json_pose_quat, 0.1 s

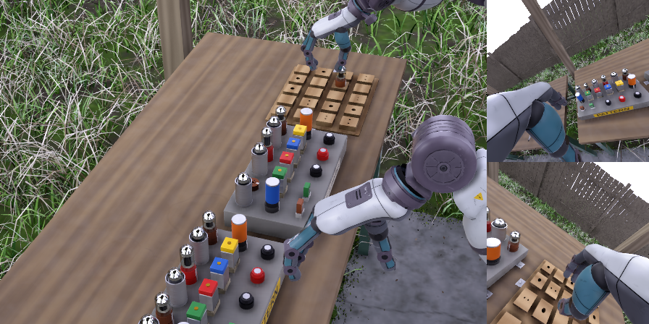R 720 -432 134, 1 -1 -100, 96 -28 1, 47, tips 21 24 153, 34 92 154, 9 92 154. L 799 496 308, 0 0 -100, -100 0 0, 119, tips 22 14 152, 30 -130 154, 6 -130 154. Base. Camera 935 1224 1062, 1 -79 -61, -100 0 -2
{"right": {"position": [0.720, -0.432, 0.134], "rotation": [0.006, 0.799, 0.601, 0.003], "gripper": 0.047, "thumb": [0.021, 0.024, 0.153], "index": [0.034, 0.092, 0.154], "middle": [0.009, 0.092, 0.154]}, "left": {"position": [0.799, 0.496, 0.308], "rotation": [0.000, 0.707, -0.707, 0.000], "gripper": 0.119, "thumb": [0.022, 0.014, 0.152], "index": [0.030, -0.130, 0.154], "middle": [0.006, -0.130, 0.154]}, "base": [0.000, 0.000, 0.000]}

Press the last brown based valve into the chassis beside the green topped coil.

{"right": {"position": [0.694, -0.477, 0.123], "rotation": [0.002, 0.805, 0.593, -0.001], "gripper": 0.048}}
